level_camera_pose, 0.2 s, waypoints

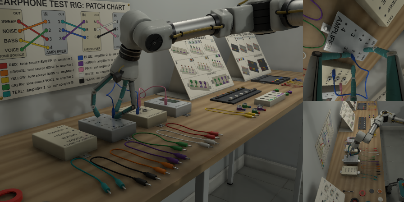R -123 277 907, -29 92 24, -71 -38 60, 56, tips 0 -17 187, 38 22 196, -37 21 196. Base. Camera 318, 0 25 97, 100 0 0
R469569477471592524429462560056t500500500i500500500m500500500 B500500500

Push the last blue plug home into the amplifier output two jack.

R470571477471593524429463560104t500452514i511506504m489506504
